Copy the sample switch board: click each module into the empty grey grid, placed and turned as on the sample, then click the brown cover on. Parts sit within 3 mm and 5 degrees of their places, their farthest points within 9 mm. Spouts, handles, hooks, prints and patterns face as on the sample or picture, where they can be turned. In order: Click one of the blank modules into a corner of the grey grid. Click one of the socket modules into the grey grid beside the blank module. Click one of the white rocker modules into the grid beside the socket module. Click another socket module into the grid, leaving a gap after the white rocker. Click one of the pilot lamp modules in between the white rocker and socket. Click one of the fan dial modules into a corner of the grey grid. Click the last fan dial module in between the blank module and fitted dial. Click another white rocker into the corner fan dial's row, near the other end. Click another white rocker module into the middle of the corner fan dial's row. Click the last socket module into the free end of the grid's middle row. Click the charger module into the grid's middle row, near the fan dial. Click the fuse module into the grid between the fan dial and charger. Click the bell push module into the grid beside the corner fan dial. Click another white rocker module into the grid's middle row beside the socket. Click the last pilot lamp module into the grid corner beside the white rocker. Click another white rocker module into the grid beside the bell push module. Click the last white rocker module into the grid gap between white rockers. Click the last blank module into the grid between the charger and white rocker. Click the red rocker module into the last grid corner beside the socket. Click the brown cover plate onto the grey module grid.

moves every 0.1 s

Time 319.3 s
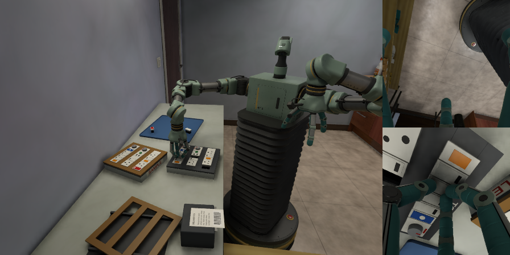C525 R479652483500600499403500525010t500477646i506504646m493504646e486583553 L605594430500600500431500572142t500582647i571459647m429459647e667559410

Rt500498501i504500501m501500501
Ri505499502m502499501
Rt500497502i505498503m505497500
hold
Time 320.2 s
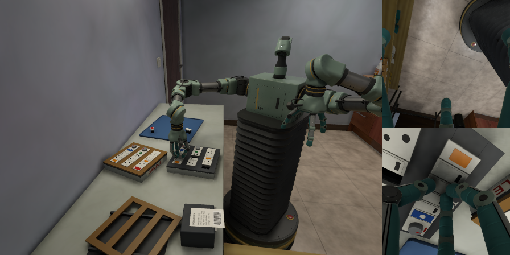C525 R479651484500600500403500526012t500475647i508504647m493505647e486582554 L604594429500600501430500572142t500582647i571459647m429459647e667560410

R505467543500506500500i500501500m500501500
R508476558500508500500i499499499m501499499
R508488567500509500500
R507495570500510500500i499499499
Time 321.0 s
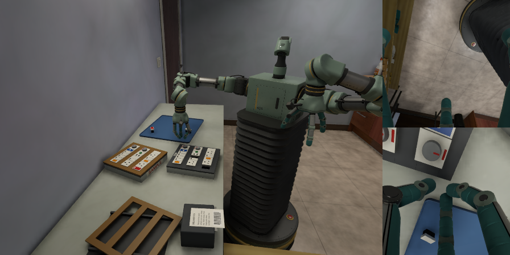C525 R481643522499600499410500543012t500476647i507504647m492504647e486578593 L604594430500600500431500572142t500582647i571459647m429459647e667559410

R508499572501510499500
R508499571501510499500
R507499571500510500500
R507499571500511500500
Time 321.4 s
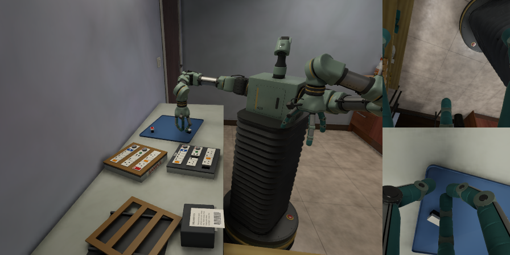C525 R483643545500600500415500553012t500476647i507504647m492504647e493580615 L604594430500600500431500572142t500582647i571459647m429459647e667559410

R507499571500511500500
R508500571501510500500
R508505569501510500500
R507512565501509500500
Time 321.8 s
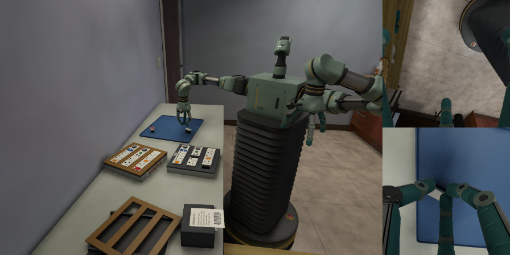C525 R484643567500600499422500563012t500476647i507504647m492504647e506585635 L604594430500600500431500572142t500582647i571459647m429459647e667559410

R506519549501507500500
R504522532500505500500
R503517516
R501510506
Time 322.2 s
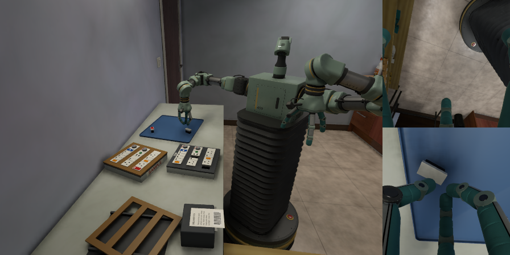C525 R485650580500600499427500568012t500476647i507504647m492504647e516588644 L604594430500600500431500572142t500582647i571459647m429459647e667559410

hold
R501500500
hold
hold
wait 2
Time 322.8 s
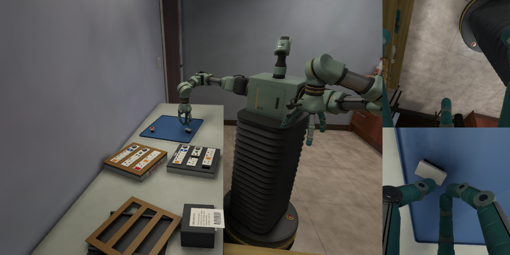C525 R485651581500600499427500568012t500476647i507504647m492504647e516588644 L604594430500600500431500572142t500582647i571459647m429459647e667559410

hold
R502498499
hold
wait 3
Rt500486500i503502500m497502500
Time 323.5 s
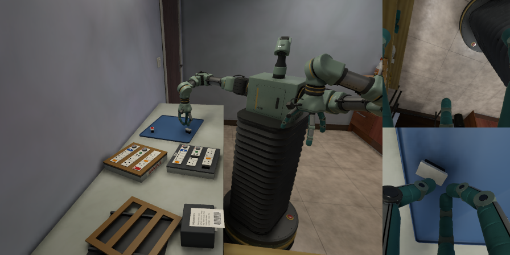C525 R486651580500600499427500568012t500476647i507504647m492504647e516588644 L604594430500600500431500572142t500582647i571459647m429459647e667559410

Rt500481502
Rt500481502
Rt500481500m499501500
Rt500483498
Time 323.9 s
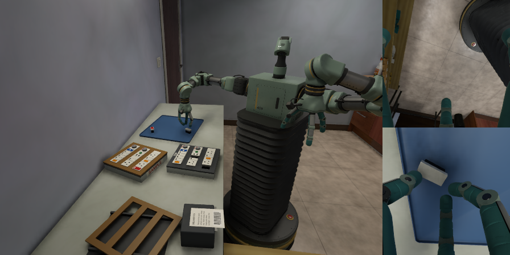C525 R486651580500600499427500568031t500454649i510506647m490506647e516588644 L604594430500600500431500572142t500582647i571459647m429459647e667559410

Rt500487498
hold
hold
hold
R501509501501500500500t500499500
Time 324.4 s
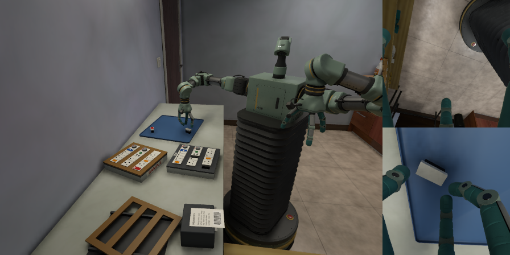C525 R486651580500600499427500568040t500441647i510506647m490506647e516588644 L604594430500600500431500572142t500582647i571459647m429459647e667559410

R500518501
R500524501
R501523500
R502515500
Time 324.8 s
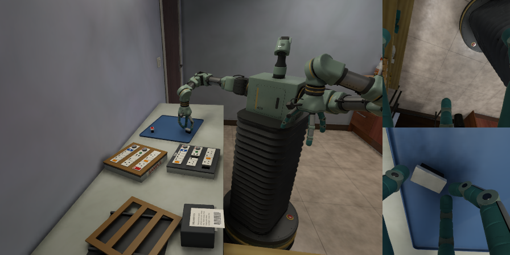C525 R485657581500600500427500568040t500440647i510506647m490506647e515588643 L604594430500600500431500572142t500582647i571459647m429459647e667559410

hold
hold
hold
R501499501
hold
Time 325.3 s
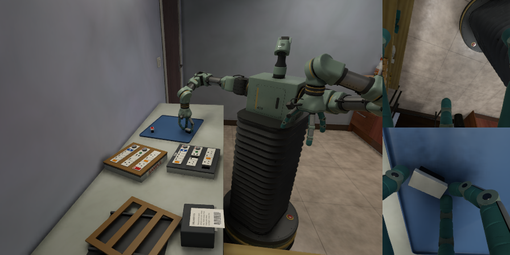C525 R485659581500600500427500568040t500440647i510506647m490506647e515588643 L604594430500600500431500572142t500582647i571459647m429459647e667559410

Rt500522500i489493493m512493493
hold
Rt500519499i489494493m511494493
Rt500524496i488491491m512491491
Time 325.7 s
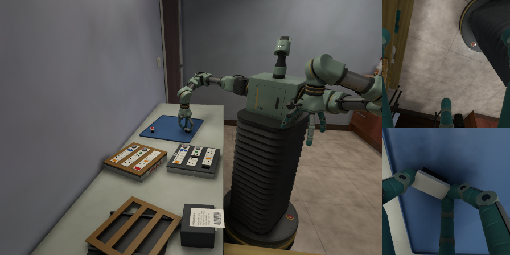C525 R485659581500600500427500568029t500450648i506506645m494506645e515588643 L604594430500600500431500572142t500582647i571459647m429459647e667559410

Rt500525496
Rt500524496m511490491
Rt500522496m511489491
Ri489489491
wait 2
R501486500
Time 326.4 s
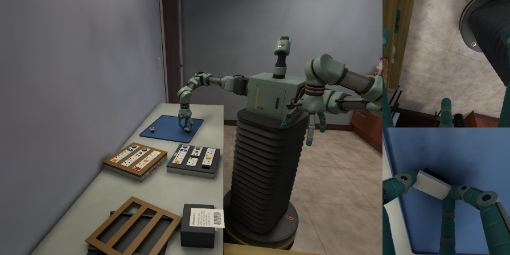C525 R485659581500600500427500568029t500452648i506507645m494507645e515588643 L604594430500600500431500572142t500582647i571459647m429459647e667559410

R501473499
R501459494500499500500
R502454486500498500500
R504462469500495500500
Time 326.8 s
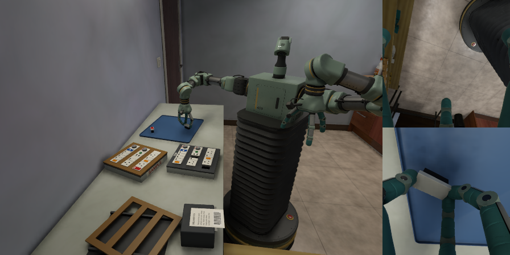C525 R485650579500600500426500568029t500452648i506507645m494507645e515588643 L604594430500600500431500572142t500582647i571459647m429459647e667559410

R505474452500493500500
R506487439500491500500
R506494433500490500500e455486446
R507498431499490499500e457485443
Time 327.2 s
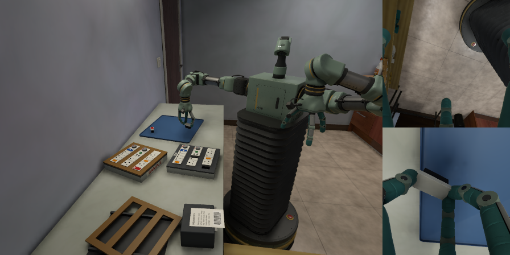C525 R487643562500600500421500561029t500452648i506507645m494507645e503584631 L604594430500600500431500572142t500582647i571459647m429459647e667559410

R507499431499490499500
R507500432499490499500
R506500432499490500500
R507500431499490500500
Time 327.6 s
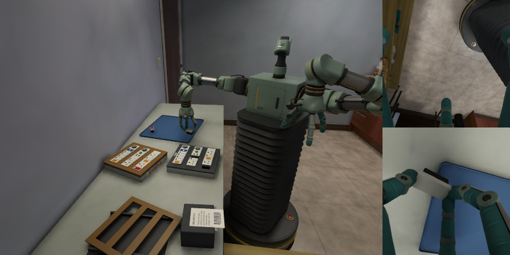C525 R489644541501600500414501552029t500452648i506507645m494507645e491580611 L604594430500600500431500572142t500582647i571459647m429459647e667559410

R507500431499490500500
R507500431499490500500
R506501431499490500500
R506500431499490500500
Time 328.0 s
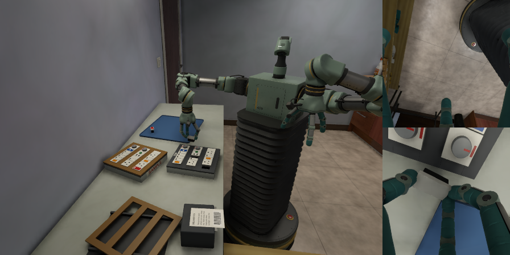C525 R491644518501600500409501542029t500452648i506507645m494507645e485579588 L604594430500600500431500572142t500582647i571459647m429459647e667559410

R507500432498490500500
R507500433498490500500
R506500435498491500500
R505500445499492500500
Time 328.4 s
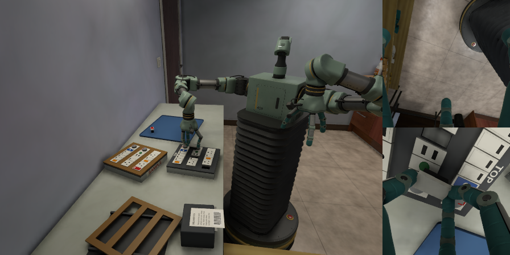C525 R493645497502600499405502532029t500452648i506507645m494507645e484579567 L604594430500600500431500572142t500582647i571459647m429459647e667559410

R504499458499494500500
R503499475
hold
R501499497
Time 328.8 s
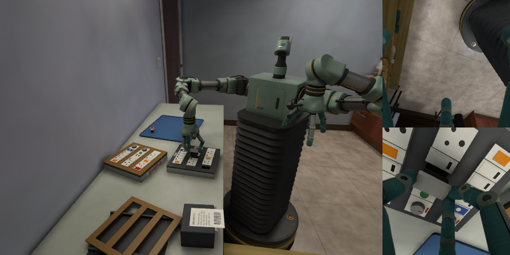C525 R495645485502600499404502527029t500452648i506507645m494507645e485578556 L604594430500600500431500572142t500582647i571459647m429459647e667559410

hold
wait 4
R500499502
hold
hold
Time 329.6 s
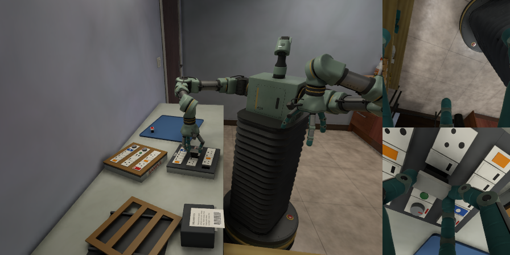C525 R495645485502600498404502527029t500452648i506507645m494507645e485579556 L604594430500600500431500572142t500582647i571459647m429459647e667559410

R500505502500499500500
R500511503
R500515503
R500515502
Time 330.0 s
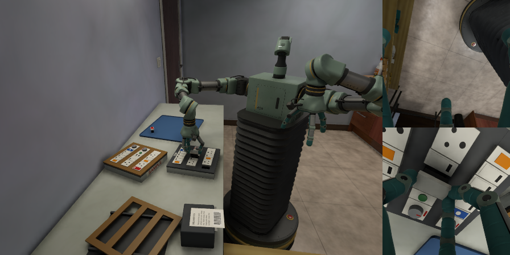C525 R494648486502600498403502526029t500452648i506507645m494507645e485580556 L604594430500600500431500572142t500582647i571459647m429459647e667559410

R500514501500500499500
R501513501
R501513501
R501512502
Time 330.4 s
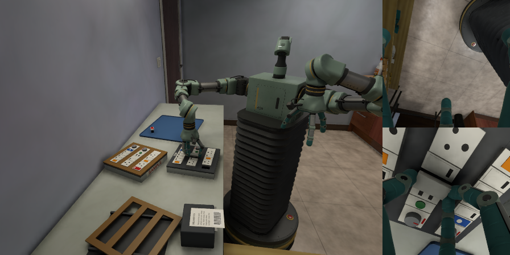C525 R495652486503600498403503526029t500452648i506507645m494507644e485583556 L604594430500600500431500572142t500582647i571459647m429459647e667559410

hold
hold
R500502501
R500498501
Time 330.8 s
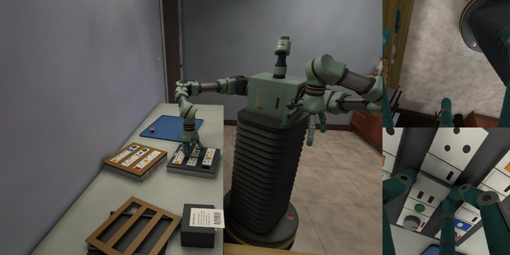C525 R495654486503600498404503526029t500452648i506507644m494507644e485584556 L605594430500600500431500572142t500582647i571459647m429459647e667559410

hold
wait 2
Rt500481499i506504500m494504500
Rt500477498
Rt500478497i506504499m494504499
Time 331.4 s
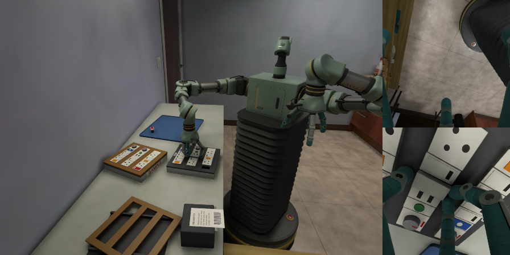C525 R494654486503600498404503526041t500439647i509508644m492509644e485584556 L604594430500600500431500572142t500582647i571459647m429459647e667559410

Rt500492498i504502501m495502501
R501498501t500504499i501499501m499499501
Rt500510501
Rt500512501i499498501m501498501
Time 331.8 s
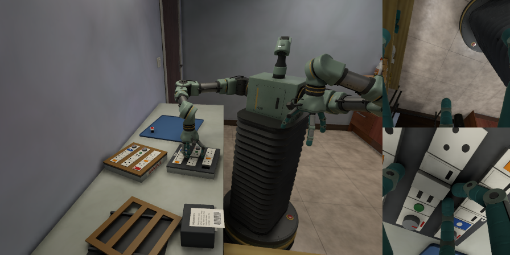C525 R494653486503600498403503526047t500437646i512509645m488510645e485584556 L604594430500600500431500572142t500582647i571459647m429459647e667559410

Rt500506501i499498501m501498501
Rt500501500m500498501
Rt500498500
Ri500499501m500499501
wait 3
R499495502
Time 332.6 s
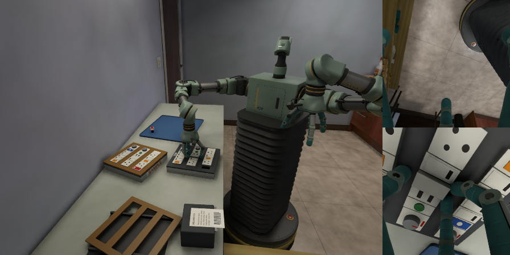C525 R494653486503600498403503526042t500442647i512508647m488508647e485584556 L604594430500600500431500572142t500582647i571459647m429459647e667559410

R499490502m500499500
R499486501
R502485500500500501500
R508489498501499502500
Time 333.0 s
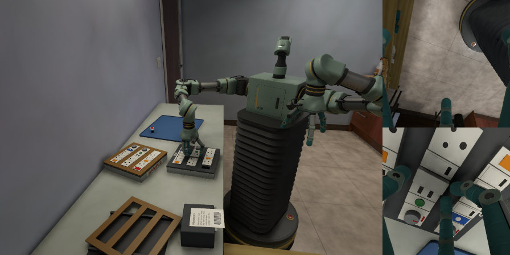C525 R494650486502600498404503526041t500442647i512507647m488507647e485582556 L604594430500600500431500572142t500582647i571459647m429459647e667559410

R513493497502499503500
R512497497
hold
hold
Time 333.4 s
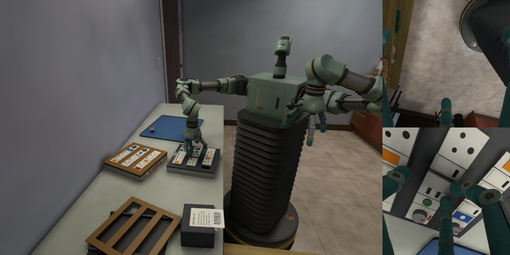C525 R497649485500600500403500525041t500442647i512507647m488507647e486580554 L605594430500600500431500572142t500582647i571459647m429459647e667559410

hold
hold
Rt500521500i495497500m505497500
Rt500519501
Rt500518501
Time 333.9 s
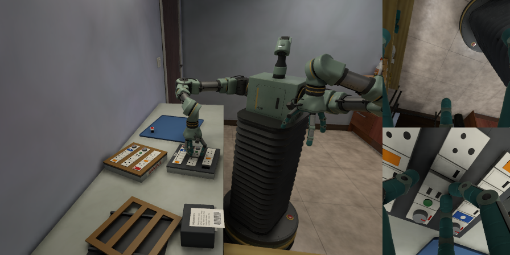C525 R497649485500600500403500525027t500457647i509506647m491505647e486580553 L604594430500600500431500572142t500582647i571459647m429459647e667559410

Rt500516499
Rt500515499
hold
hold
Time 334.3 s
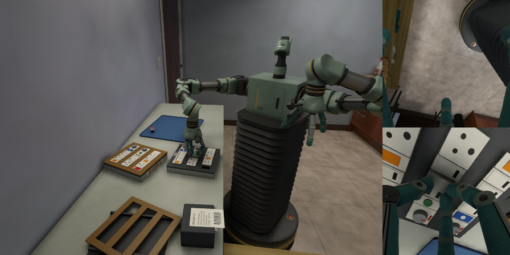C525 R497649485500600500403500525013t500474647i508504647m493504647e486580553 L604594430500600500431500572142t500582647i571459647m429459647e667559410

Rt500501500
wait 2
R502503501
R503507500
R503511500
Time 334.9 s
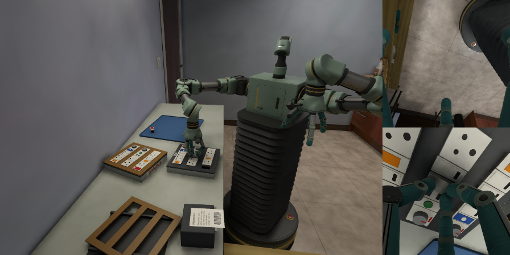C525 R498650484500600500403500525012t500475647i507504647m493504647e486581553 L604594430500600500431500572142t500582647i571459647m429459647e667559410

R502513500
R502519502i500499500
R502524503
R501524503t500499500m499501501
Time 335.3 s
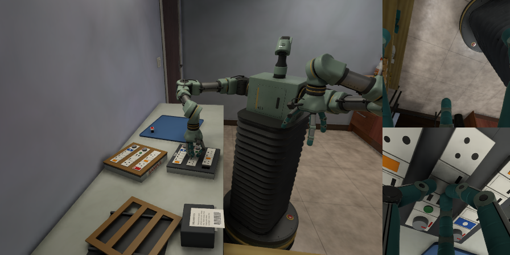C525 R498652484499600499403500525009t500477646i507504646m494503646e486582553 L605594430500600500431500572142t500582647i571459647m429459647e667559410

Ri501500501
Rt500497501i502500502m498502502
Rt500497502m498503503
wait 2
R501506503
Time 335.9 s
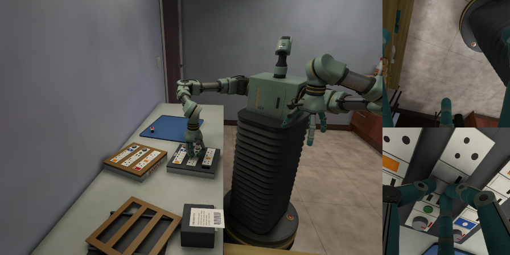C525 R498652484500600499403500525010t500477646i506503646m494503646e486583553 L605594430500600500431500572142t500582647i571459647m429459647e667560410

R500492505
R494479514501503500500
R486467526500506500500t500499501i501501501m499502501
R476468541499511500500i499501499
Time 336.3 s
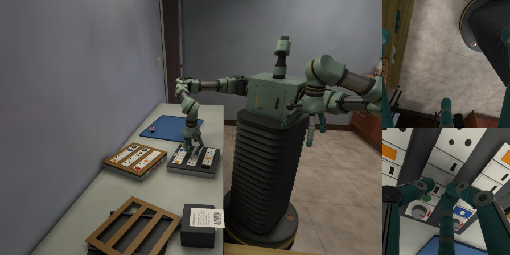C525 R495646488500600500404500529013t500474647i508504647m492505648e485579556 L604594429500600501431500572142t500582647i571459647m429459647e667559410

R469478553500515500500i499500499m501499499
R463490560500517500500
R460496562500518500500t500500499
R459499562500519500500
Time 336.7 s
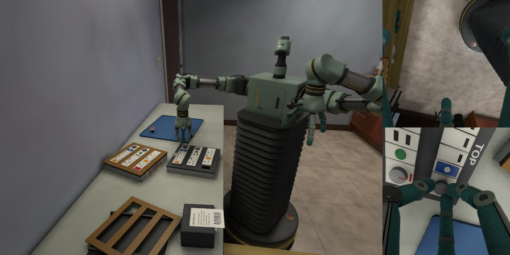C525 R483643506500600499411500546012t500475647i508504647m493505647e484577574 L605594430500600500431500572142t500582647i571459647m429459647e667559410

R459499562500519500500
R460499562501519500500
R460499563501518500500
R460499563501518500500
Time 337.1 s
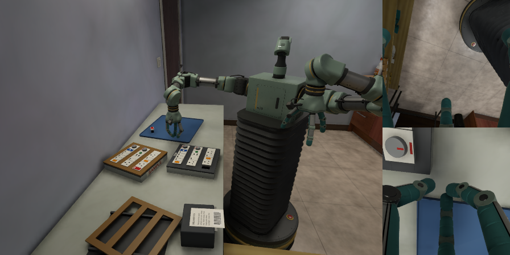C525 R470643525500600500422500563013t500475646i508504647m493505647e486578592 L604594430500600500431500572142t500582647i571459647m429459647e667559410

R459499563500518500500
R459499562500518500500
R460499562500519501500
R460499562500519501500
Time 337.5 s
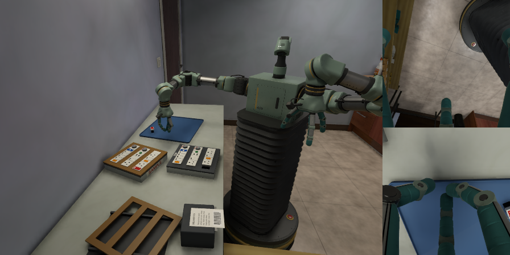C525 R456643545500600499437501578013t500475646i508504647m493505647e489579606 L604594430500600500431500572142t500582647i571459647m429459647e667559410

R461498563501519501500
R461498563501518500500
R461498562501518500500
R460499562500518500500
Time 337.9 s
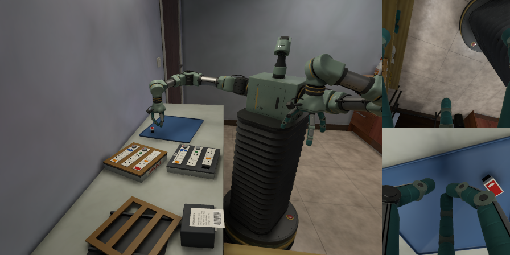C525 R442643564500600500454500589013t500475646i508504647m493505647e493580613 L604594430500600500431500572142t500582647i571459647m429459647e667559410

R460500561500519501500
R461505561500518501500
R464511557501517501500
R473518544501513500500
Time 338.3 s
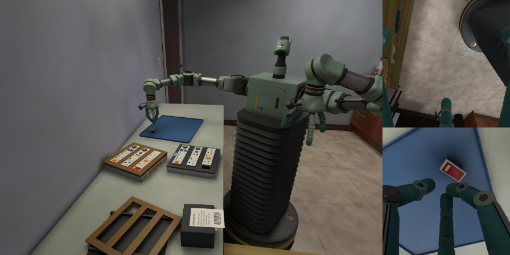C525 R429645583500600499472501596013t500475646i508504647m493505647e493582614 L604594430500600500431500572142t500582647i571459647m429459647e667559410

R483522529
R492517514500504501500
hold
R500502501500501501500
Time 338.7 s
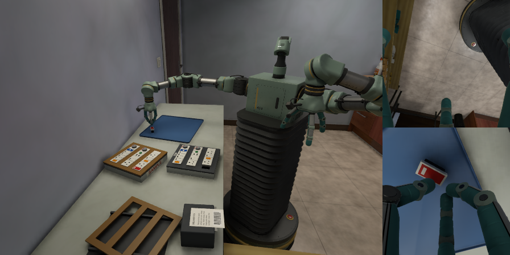C525 R426651588500600500478500597013t500475646i508504647m493505647e492584612 L604594430500600500431500572142t500582647i571459647m429459647e667559410

hold
hold
hold
Rt500484501i502502500m497501499
Rt500480503
